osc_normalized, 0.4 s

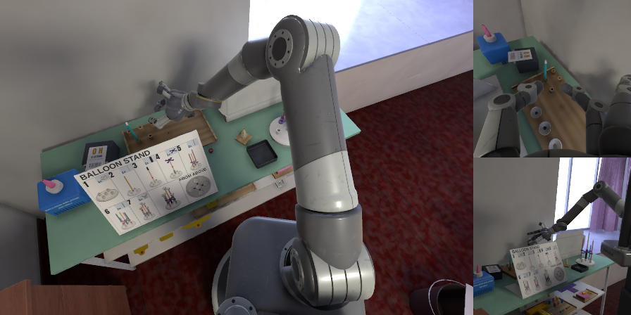R 551 552 235, 8 84 -53, 100 -6 5, 33, tips 0 -29 176, 30 123 158, 0 27 178, -30 123 158. Camera 5 165 938, 48 6 -87, 12 -99 0

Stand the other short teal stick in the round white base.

[-0.055, 0.450, -0.272, -0.005, 0.006, 0.033, 0.57, 0.000, 0.000, 0.000, 0.000, 0.000, 0.000, 0.000, 0.000, 0.000, 0.000, 0.000, 0.000]
